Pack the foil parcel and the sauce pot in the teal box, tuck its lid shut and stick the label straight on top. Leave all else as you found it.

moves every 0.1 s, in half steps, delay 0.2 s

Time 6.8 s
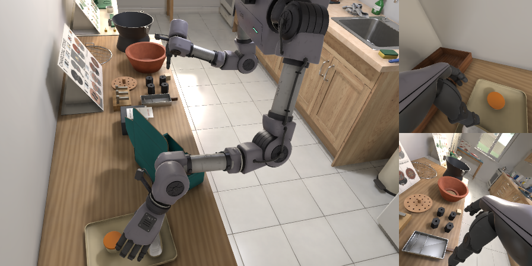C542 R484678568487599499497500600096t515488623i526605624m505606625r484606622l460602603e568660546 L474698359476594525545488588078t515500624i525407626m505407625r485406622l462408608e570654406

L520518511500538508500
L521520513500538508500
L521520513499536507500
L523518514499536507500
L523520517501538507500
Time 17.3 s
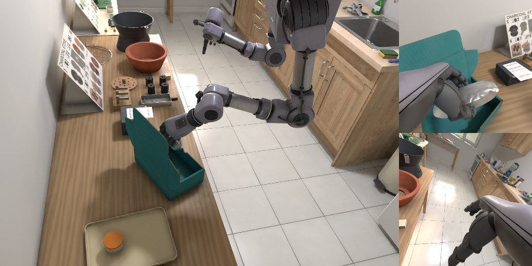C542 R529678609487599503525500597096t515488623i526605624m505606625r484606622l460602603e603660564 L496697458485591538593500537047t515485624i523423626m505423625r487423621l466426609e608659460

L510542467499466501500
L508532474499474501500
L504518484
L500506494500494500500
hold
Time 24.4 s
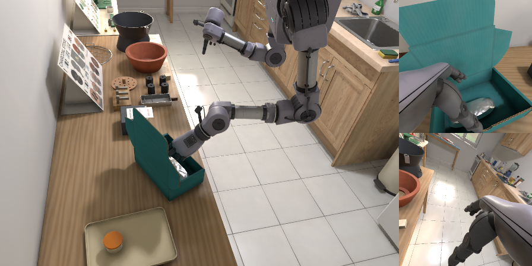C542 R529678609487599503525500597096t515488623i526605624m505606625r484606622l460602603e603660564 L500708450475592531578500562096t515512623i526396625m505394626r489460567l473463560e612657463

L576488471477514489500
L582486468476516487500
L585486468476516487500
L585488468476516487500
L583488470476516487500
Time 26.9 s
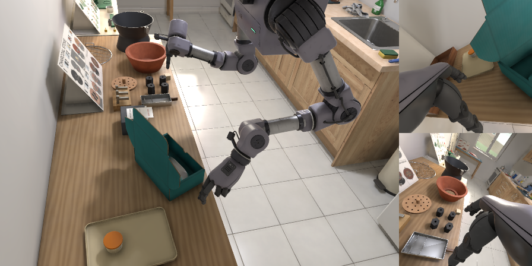C542 R483678568487599500499500600096t515488623i526605624m505606625r484606622l460602603e568660545 L535703402496600499577504563096t515512623i526396625m505394626r489460566l473462559e632641446

hold
hold
hold
hold
hold
hold
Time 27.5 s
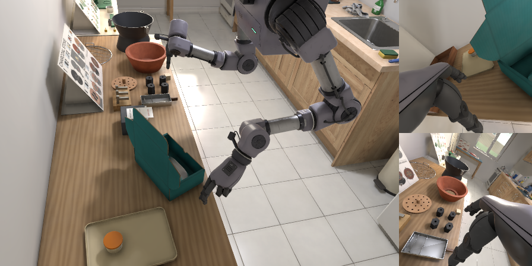C542 R484678569486599500499500600096t515488623i526605624m505606625r484606622l460602603e567660545 L536703403497600499577503563096t515512623i526396625m505394626r489460566l473462559e632641446

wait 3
L480502486496508501500t500492502i500503501m500503500
L457504472492518503500t500490502i499506501m500506500
L433504457487528504500i499509500m500509500
L419504451486532506500t500495500m500504500
L413504448484536507500i500498499m500504500
L416504451484536507500i500499499m500504499
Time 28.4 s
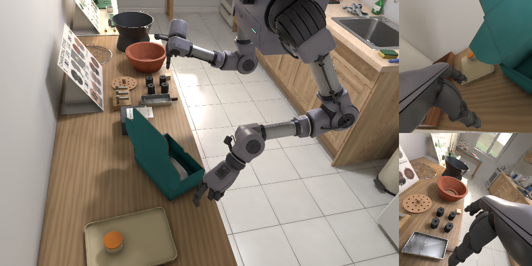C542 R484678569486599500499500600096t515488623i526605624m505606625r484606622l460602603e567660544 L526704396494600493586509551084t515503625i525405627m505401626r489460566l473462559e625647434

L421506455483536506500t500499500i500502500m500501500
L421506461483536506500t500493501i499507500m500502500r500500498l500500499
L425506465484536507500t499500500i500500499r500500499l500501500
L426506467484538507500t500501500i500499500r500500501l500500501
L431506471484536507500r500500501l500500501
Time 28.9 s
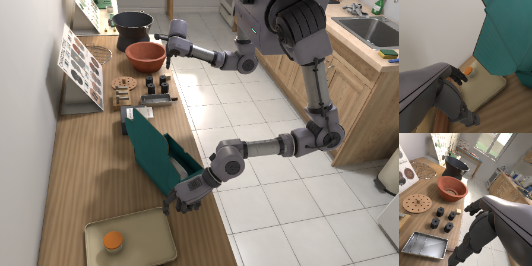C542 R484678569486599500499500600096t515488623i526605624m505606625r484606622l460602603e567660544 L506705385486598483596518522079t515499625i525407626m505404625r489460566l473462559e613652422

L433506476484536507500
L436506482483536506500
L438506483483536506500
L439506488484536507500
L443506489484536507500
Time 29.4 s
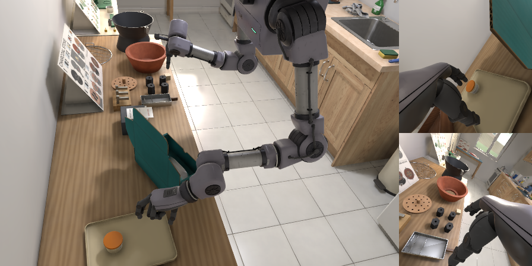C542 R484678569486599500499500600096t515488623i526605624m505606625r484606622l460602603e567660544 L485707378472593476595525483079t515500625i525406626m505406625r489460566l473462560e594655411

L445506493483538506500
L448506496483538506500
L458506500487530504500
L469504503490522504500
L483502503496514501500
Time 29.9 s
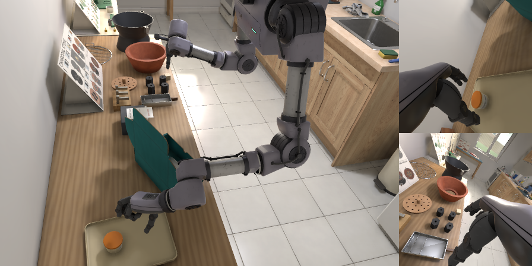C542 R484678569486599500499500600096t515488623i526605624m505606625r484606622l460602603e567660544 L470709376458587474583525450079t515500625i525406626m505406625r489460566l473462560e580654406

hold
L500500500500500500500
hold
hold
hold
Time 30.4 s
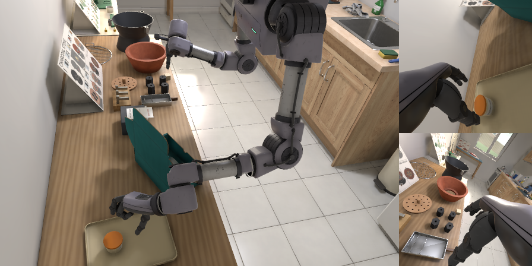C542 R484678569486599500499500600096t515488623i526605624m505606625r484606622l460602603e567660544 L467709376455586475578524442079t515500625i525406626m505406625r489460566l473462560e578654405

hold
hold
L501502501
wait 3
L491518494i500501500m500502500
L480540486t500501500i500499500m500501500
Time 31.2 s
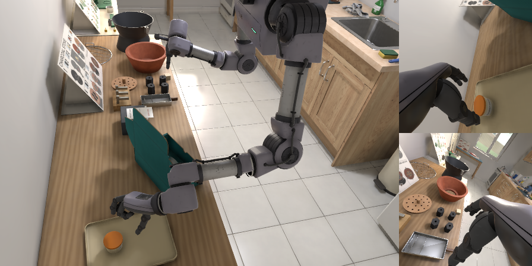C542 R484678569486599500499500600096t515488623i526605624m505606625r484606622l460602603e567660544 L467709376455586475578524443079t515500625i525406626m505406625r489460566l473462560e578654405

L469562478t500496500i500502500m500503500r500500499l500500499
L464574473t500501500i500501500m500501500r500501500
L467568476t500498500i500503500m500501500r500500501
L474552483t500496500m500503500r500500499
L484536487t500501500i500500499m500501500r500499500l500500501
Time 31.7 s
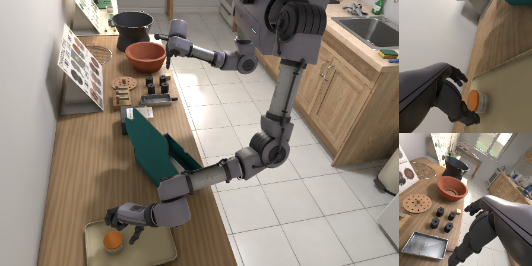C542 R484678569486599500499500600096t515488623i526605624m505606625r484606622l460602603e567660544 L460723372455586475578525443077t515499625i525407626m505408625r489460566l473462559e561653405

L489526492t500501500i500500499
L493514496t500501500i500501500m500499500r500500501
Li500500501
hold
hold
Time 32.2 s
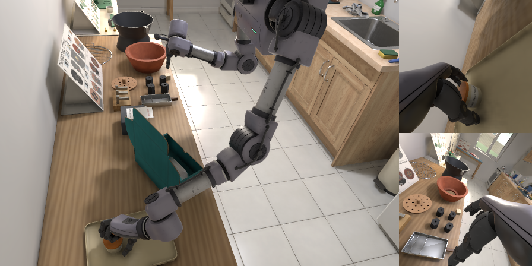C542 R484678569486599500499500600096t515488623i526605624m505606625r484606622l460602603e567660544 L456730369455586475578524443075t515499625i525409625m505409625r489460566l473462560e552650404

Lt500501500i500501500m500502500
Lt500498500i500504500m500505500
Lt500494500i499508500m500508500
Lt500491500i499510500m500510500
Lt500491500i499510500m500511500
Lt500491500i499510500m500511500
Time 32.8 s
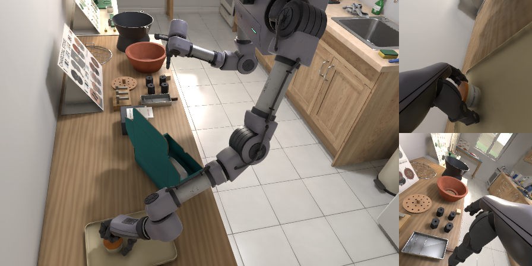C542 R484678569486599500499500600096t515488623i526605624m505606625r484606622l460602603e567660544 L457730369455586475578524443065t515495625i524414626m505415625r489460566l473462560e552650404

Lt500497500i500505500m500501500
Lt500504500i500505500
Lt500497499i500503499m500504499r500500499l500500499
Lt500488499i500506499m500508498r500500497l500500497
Lt501482498i499508498m500510498
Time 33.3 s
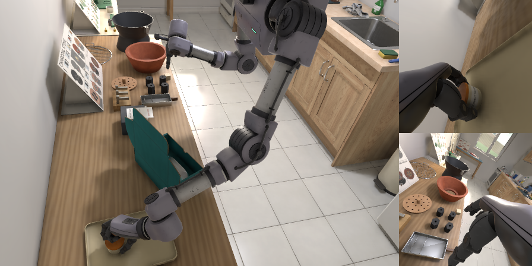C542 R484678569486599500499500600096t515488623i526605624m505606625r484606622l460602603e567660544 L457730369455586475578524443051t515490625i523424626m505422626r489460566l473462560e552650404

Lr500500497l500500497
Lt501482498i499510499m500510498r500500497l500500498
Lr500500497l500500498
Lr500500497l500500498
L500498500i499509498r500499497l500500498
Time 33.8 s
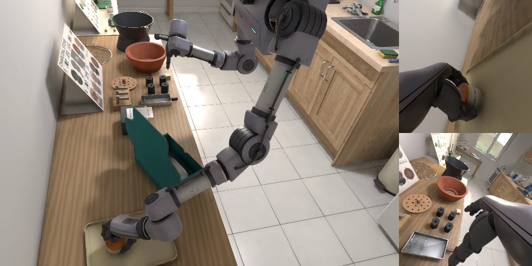C542 R484678569486599500499500600096t515488623i526605624m505606625r484606622l460602603e567660544 L457730369455586475578524443047t515488625i523427625m505425625r489460562l473462556e552650404

L500484500
L500468500r500499497l500499498
L499450499
L500438500
L499430501500502500500t501481497r500499499l500499499
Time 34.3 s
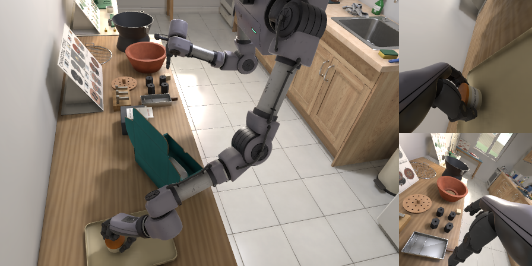C542 R484678569486599500499500600096t515488623i526605624m505606625r484606622l460602603e567660544 L457727370455586475578524443047t515489625i523428626m505426625r488459558l473462553e555651404

L499426504
L492412509500504500500
L489404514500508500500
L486398517500510500500
L486398520500510500500
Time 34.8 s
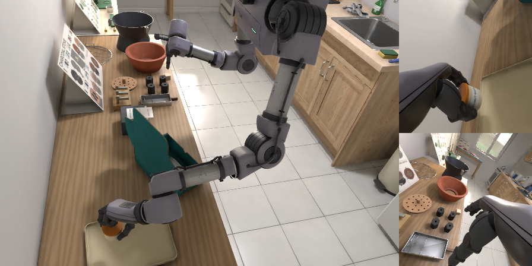C542 R484678569487599500499500600096t515488623i526605624m505606625r484606622l460602603e567660545 L456708371455586475578524442047t515489624i523428625m505426625r488458556l472461552e564652403

L485396521500510500500
L485396521501510501500
L486398520501510501500
L486400520500510500500r500499500l500499499
L487418516500508500500
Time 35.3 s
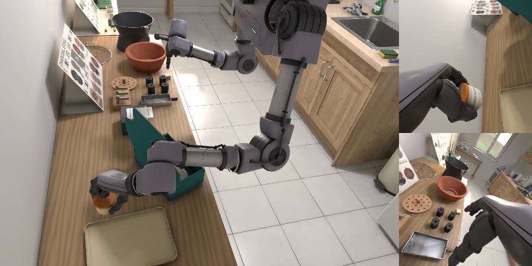C542 R484678569486599500499500600096t515488623i526605624m505606625r484606622l460602603e567660545 L452682376453586479572524435047t515489624i523428625m505426625r488458556l472461552e566650398

L492438511
L496464507500504500500
hold
hold
hold
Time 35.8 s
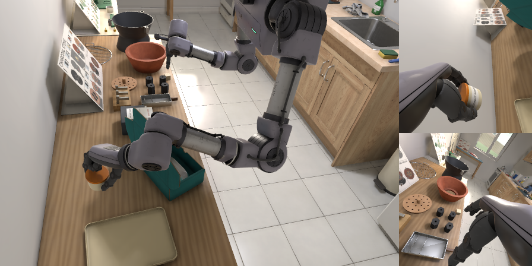C542 R484678569486599500499500600096t515488623i526605624m505606625r484606622l460602603e567660544 L450662380452586482568524431047t515489624i523428625m505426625r488457556l472460551e562647394

B499499499
B492495489
L500500500 B481488473
B468481455
B459476443
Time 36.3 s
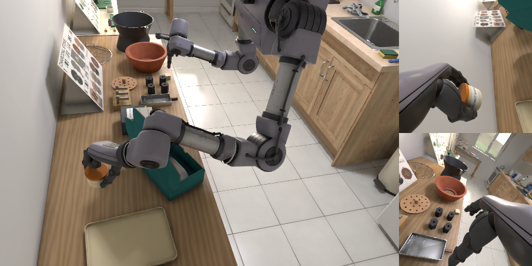C542 R487678572486599500501500600096t515488623i526605624m505606625r484606622l460602603e569660545 L449662383451586483566524429047t515489624i523428625m505426625r488457556l472460551e562647395

B454473437
B457475441
B465480452
B478487469
hold
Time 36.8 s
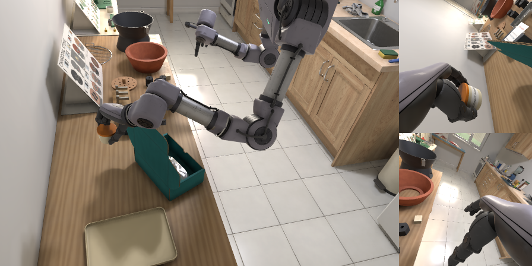C542 R526678606487599503522500598096t515488623i526605624m505606625r484606622l460602603e600660563 L448663431449586494550524417047t515489624i523428625m505426625r488457556l472460551e559647418

hold
hold
hold
hold
hold
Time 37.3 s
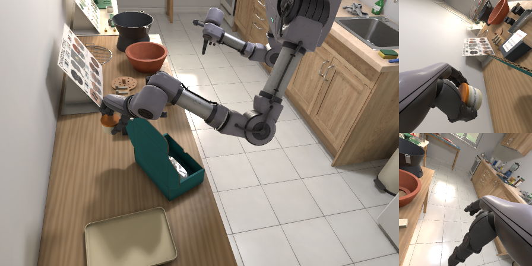C542 R529678608487599503524500597096t515488623i526605624m505606625r484606622l460602603e603660564 L448663434449586495548524416047t515489624i523428625m505426625r488457556l472460551e559647420

L503482517500508500500
L507464535500516500500
L516450558500518500500
L529446573500514500500
L544452586
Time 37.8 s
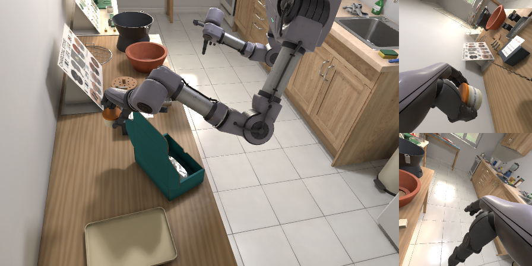C542 R529678608487599503524500597096t515488623i526605624m505606625r484606622l460602603e603660564 L449656441448586499540524412047t515489624i523428625m505426625r488457556l472460551e558647422

L554464590501498499500
L560486590501498499500
L563504587501502499500
L561536572
L558562555500500500500
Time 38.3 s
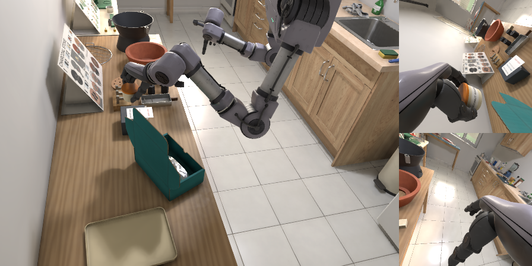C542 R529678609487599503524500597096t515488623i526605624m505606625r484606622l460602603e603660564 L462649462448585501538524411047t515489624i523428625m505426625r488457556l472460551e561654437

L553584532500494500500
L545596511500490500500
L538604493501488499500
L530604481500486500500
L524604476500484500500
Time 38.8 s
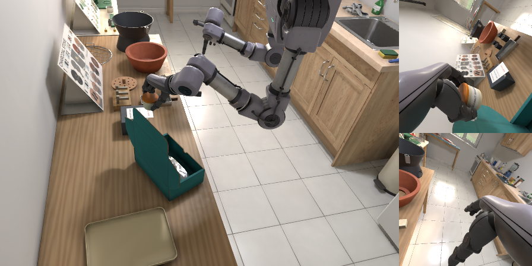C542 R529678609487599503524500597096t515488623i526605624m505606625r484606622l460602603e603660564 L476671471448586499543525413047t515489624i523428625m505426625r488457556l472460551e584662458

L524604473500482500500
L522606469500480500500
L521602467499482501500
L517586472497484500500
L511562477500488500500
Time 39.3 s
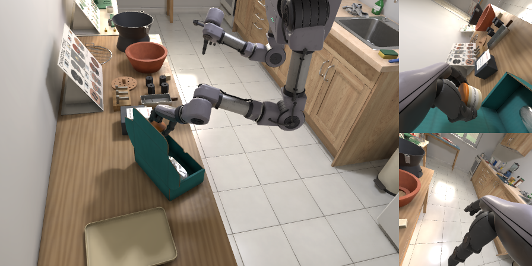C542 R529678608487599503524500597096t515488623i526605624m505606625r484606622l460602603e603660564 L482696464449586491555525420047t515489624i523428625m505426625r488457556l472460551e596661456

L504532490500494500500
L501512496
hold
hold
hold
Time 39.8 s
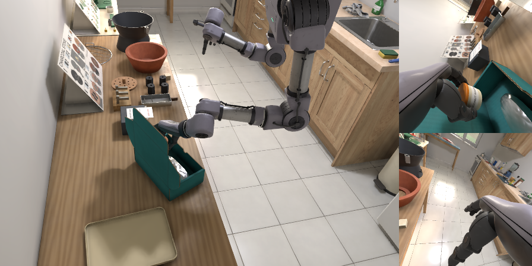C542 R529678608487599503524500597096t515488623i526605624m505606625r484606622l460602603e603660564 L484707460450586488560524424047t515489624i523428625m505426625r488457556l472460551e600660455

hold
hold
L499498499
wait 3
L491516494
L483534486500498500500
L473552479
L473564476
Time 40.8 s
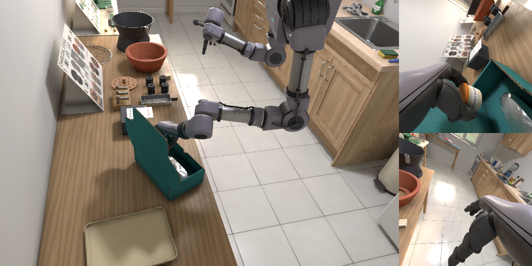C542 R529678608487599503524500597096t515488623i526605624m505606625r484606622l460602603e603660564 L483709459450586488560524424047t515489624i523428625m505426625r488457556l472460551e599660455

L480568483
L491566492
L499552499
L499536499
L500524500
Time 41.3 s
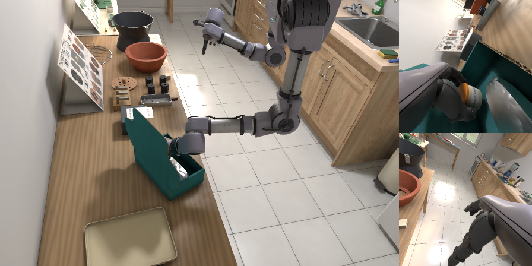C542 R529678608487599503524500597096t515488623i526605624m505606625r484606622l460602603e603660564 L478727455450586487561524425047t515489624i523428625m505426625r488457556l472460551e590661451

L500516500
L500508500
L500502500
hold
hold
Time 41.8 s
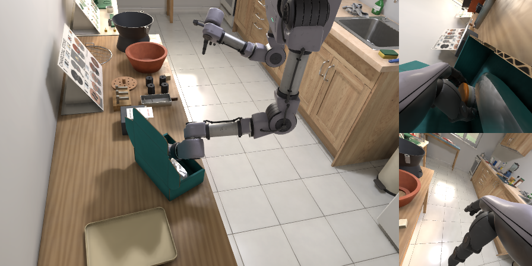C542 R529678608487599503524500597096t515488623i526605624m505606625r484606622l460602603e603660564 L478730455450586487561524425047t515489624i523428625m505426625r488457556l472460551e588661451

hold
L500500500t501486499i500506499m500507498
Lt500495500i500502500m500503500
Lt500501500i500499500m500499500
hold
Li500499500m500499500
Lt500501500i500499500m500499500
Lt500503500i500497500m500497500
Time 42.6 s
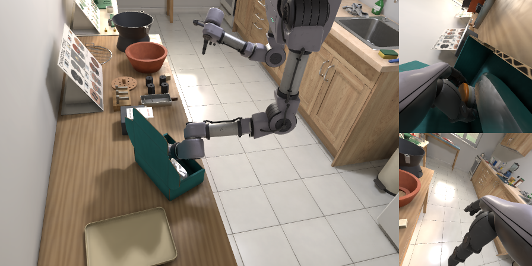C542 R529678608487599503524500597096t515488623i526605624m505606625r484606622l460602603e603660564 L478730455450586487561524425050t515491624i523426626m505425626r488457556l472460551e588661451

Lt500506500i501492500m500491500r500501503l500501502
Lt500507500i501488500m500489500r500503506l500501504
Li501488500m500490500r500503507l500501504
Lt500502500r500502506l500501505
Lt500499500r500500504l500501504
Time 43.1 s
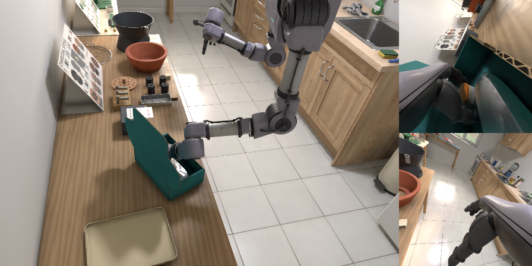C542 R529678608487599503524500597096t515488623i526605624m505606625r484606622l460602603e603660564 L478730455450586487561524425067t515497624i524415626m505414626r488459560l473461553e588661451

Lt500498500l500501504
Lt500498500
Lr500500501
hold
L500496500
L500486500
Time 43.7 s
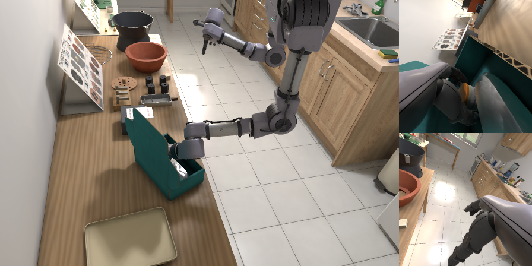C542 R529678608487599503524500597096t515488623i526605624m505606625r484606622l460602603e603660564 L478730455450586487561524425071t515496624i524410626m505411626r489460566l473462559e588661451

L500474500
L501456501
L503440503
L514426511
L526422520
